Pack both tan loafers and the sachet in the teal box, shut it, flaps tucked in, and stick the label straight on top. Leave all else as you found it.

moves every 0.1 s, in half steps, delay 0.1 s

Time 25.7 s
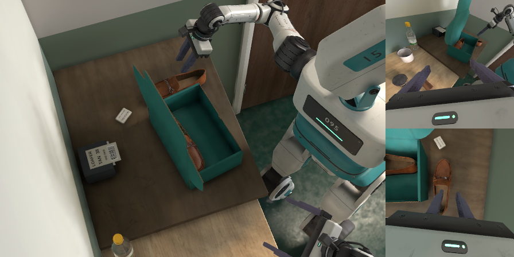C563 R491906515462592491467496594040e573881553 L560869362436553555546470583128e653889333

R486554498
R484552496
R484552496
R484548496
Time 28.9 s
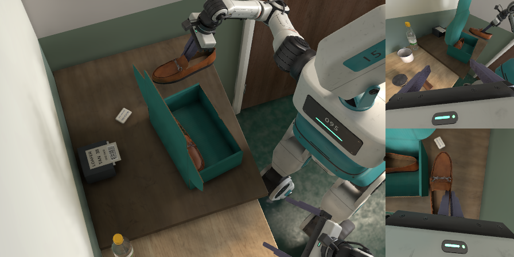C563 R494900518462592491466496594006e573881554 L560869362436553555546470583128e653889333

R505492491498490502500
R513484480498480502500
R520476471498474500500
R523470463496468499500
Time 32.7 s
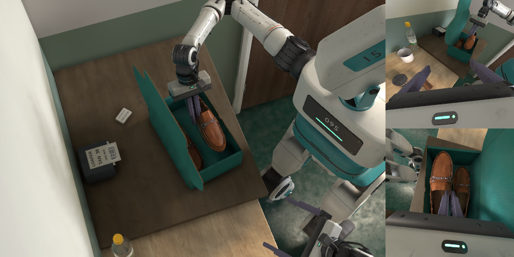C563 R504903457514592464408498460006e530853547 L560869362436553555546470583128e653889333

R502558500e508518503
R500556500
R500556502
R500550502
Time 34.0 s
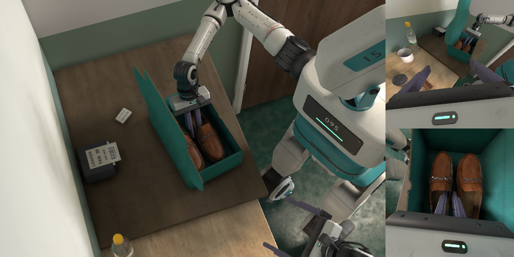C563 R504925457513592464408497460025e531856547 L560869362436553555546470583128e653889333

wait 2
R500496502
R497476508
R494454515
R493442523
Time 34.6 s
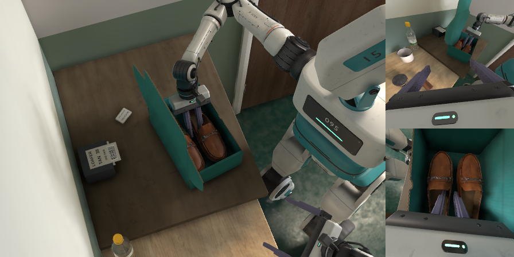C563 R504923458513592464408498460025e532856547 L560869362436553555546470583128e653889333

R492434525
R497426520500502500500
R501422520498504500500
R498432542492510499500
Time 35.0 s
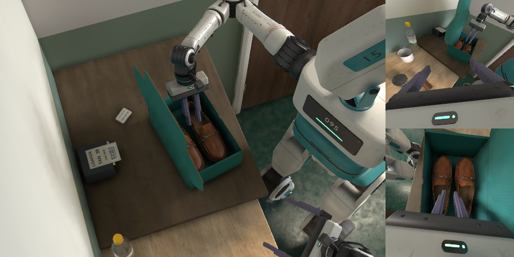C563 R503909463513592463408497461025e535860549 L560869362436553555546470583128e653889333

R494448570486520500500
R492464588482528499500
R489476593480530499500e585562512
R483484589480530499500e581532516
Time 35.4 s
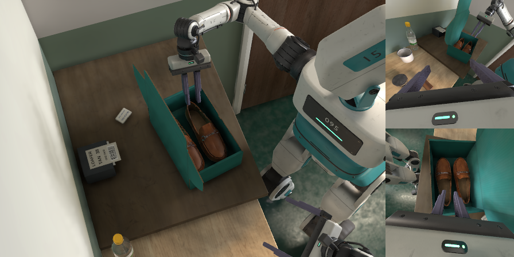C563 R502896476507588453404494474025e547873551 L560869362436553555546470583128e653889333

R474490581480530499500e567520512
R460498569480530499500e546522503
R448508553480532499500
R434516537482532501500
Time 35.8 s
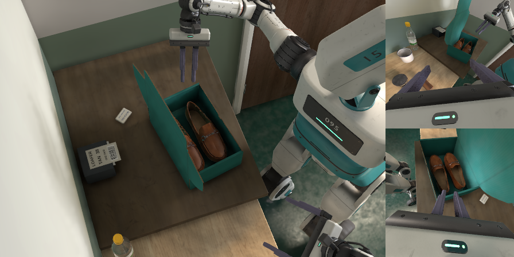C563 R496894494495579439400492498025e561879553 L561869362436553555546470583128e653889333

R424524523482532501500
R412532510482532501500
R403538498480532501500
R400542494482532501500
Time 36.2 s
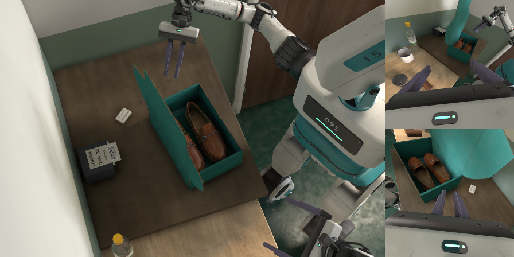C563 R480898499479569431403493522025e562884550 L560869362436553555546470583128e653889333

R404540492484530502500
R422532493486524500500
R444522496490518501500
R472510498
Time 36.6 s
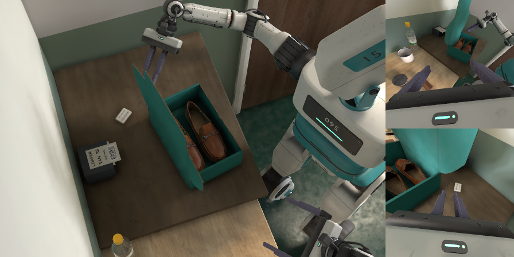C563 R460907498465560428409498542025e556888546 L560869362436553555546470583128e653889333

R492504499
hold
R500500500
R498500498500502500533
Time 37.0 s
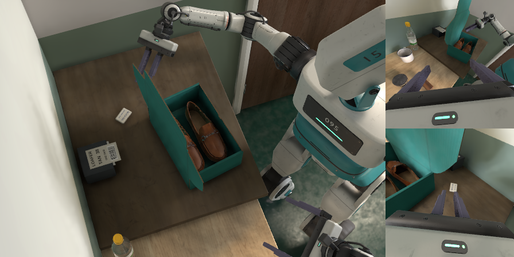C563 R457908498462558428411498546025e555888545 L560869362436553555546470583128e653889333

R486510486498502500500
R474520470
R461528460498502502500
R458532456496502501500
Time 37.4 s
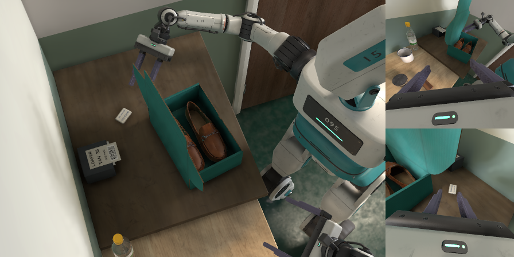C563 R453911493461557428412499547058e553889544 L560869362436553555546470583128e653889333

R458534454496502499500
R460534456498504500500
R467534463
R476532468
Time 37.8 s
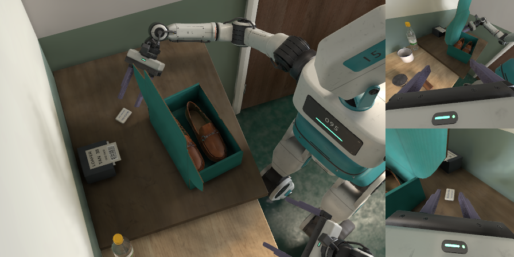C563 R444919484460556427413500549058e546890539 L560869362436553555546470583128e653889333

R482532471
R485532476
R487530480
R490526482
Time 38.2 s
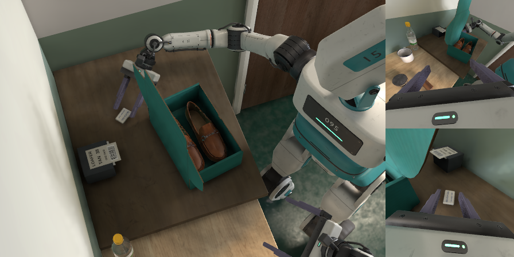C563 R440926478459556428413500549058e542892535 L560869362436553555546470583128e653889333

R495516489498500500500
R499504496
hold
hold
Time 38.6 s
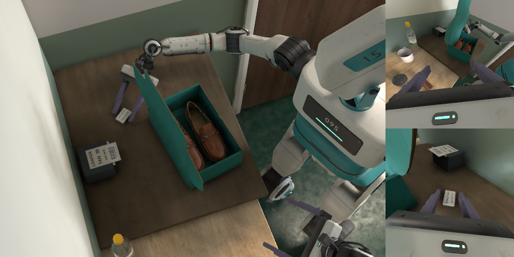C563 R439928476460555427413500549058e541893533 L560869362436553555546470583128e653889333

R500500500500500500463
hold
hold
hold
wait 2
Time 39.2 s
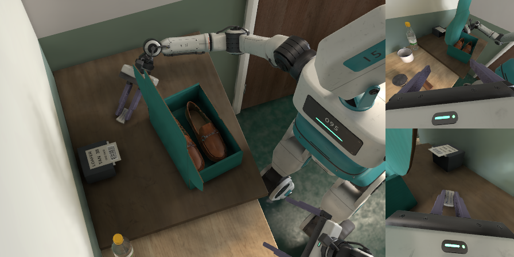C563 R439928476460555427413500549022e541893533 L560869362436553555546470583128e653889333

R500500500500500500497
hold
hold
hold
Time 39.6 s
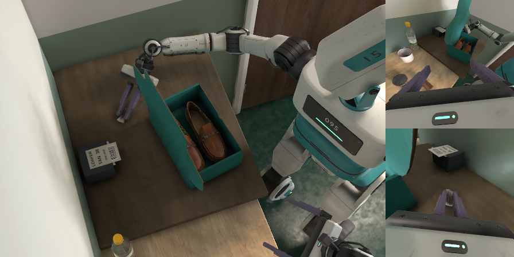C563 R439928476459555427413500549020e541893533 L560869362436553555546470583128e653889333

R508482513
R516464529
R523450540
R530446545
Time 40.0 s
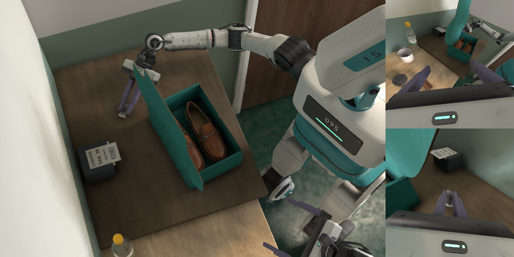C563 R441923480459555427413500549019e542892536 L560869362436553555546470583128e653889333

R541442550
R551440556e538492528
R559440555502496498500e541492524
R568442548505494497500
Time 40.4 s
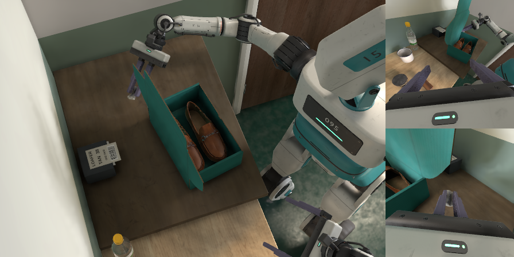C563 R451910491459555427413500549019e550889543 L560869362436553555546470583128e653889333

R578444531505492497500
R589446515507488497500
R593450497508486497500
R595454485509484495500
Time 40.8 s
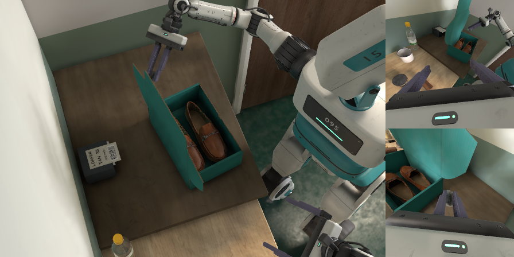C563 R468898497465560428410499543019e560887548 L560869362436553555546470583128e653889333

R594460475511482495500
R594464465511480495500
R590470450513480494500
R582478435513480494500
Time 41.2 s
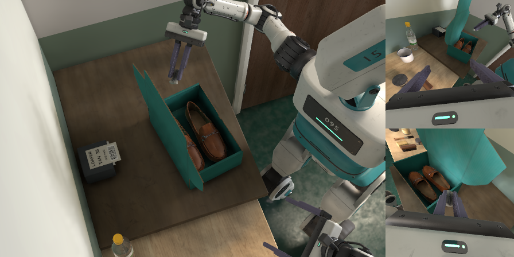C563 R488890491476567430405498531019e567885550 L560869362436553555546470583128e653889333

R568490421513480496500
R557500411513480496500
R544508405513482496500
R532512402512484498500
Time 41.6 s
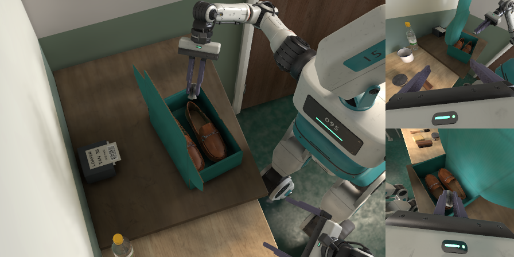C563 R503888474487575435402499518019e563882552 L560869362436553555546470583128e653889333

R524516400512484498500e423446503
R520520400510484497500e412432496
R518520402510486497500
R517518408508488499500
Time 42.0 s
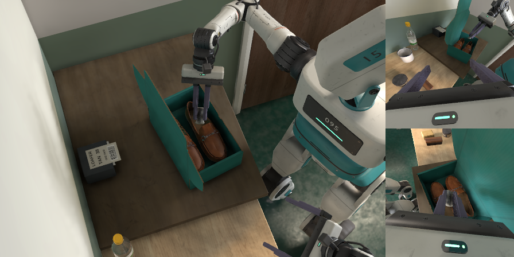C563 R508892452496582442400500506019e547870552 L560869362436553555546470583128e653889333

R515514425506490499500
R510510447504492501500
R502504472
hold
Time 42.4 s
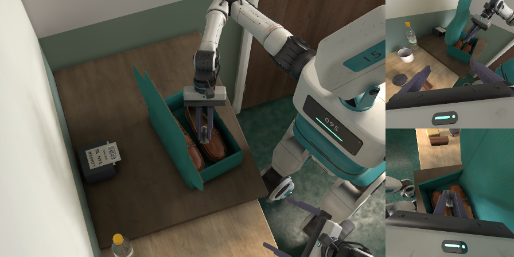C563 R511895438500585447400500499019e530854546 L560869362436553555546470583128e653889333

hold
hold
hold
hold
R500518500
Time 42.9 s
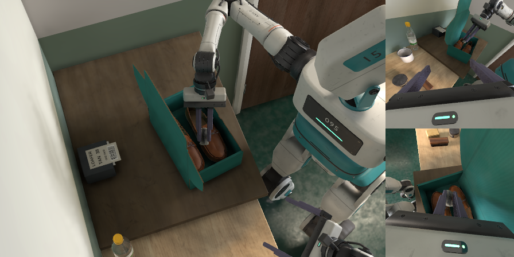C563 R511895438500584446400500499019e529853546 L560869362436553555546470583128e653889333

R500538500
R500550500
R500552500
R500554500
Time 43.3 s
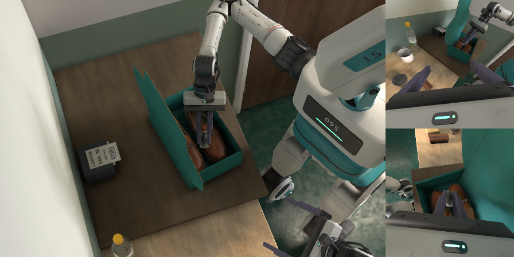C563 R511902438500584446400500499019e530854546 L560869362436553555546470583128e653889333

R500552500
R500546500
R500536500
R500520500
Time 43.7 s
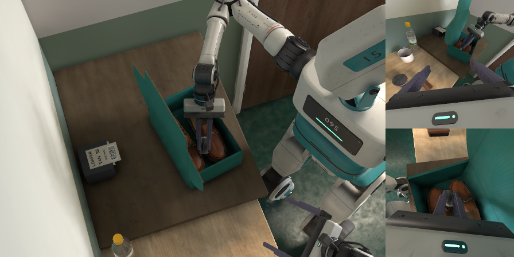C563 R511913438500584446400500499019e531855547 L560869362436553555546470583128e653889333

hold
R500500502
hold
R500500500
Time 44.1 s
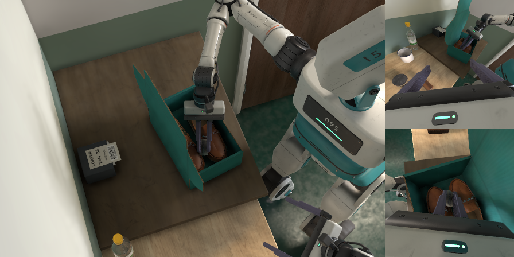C563 R511916438500584446400500499019e531855547 L560869362436553555546470583128e653889333

R500500500500500500527 L500500502500500500460
R500500500 L493496507496502497460
L488490512492506497460
L484488516488508496464
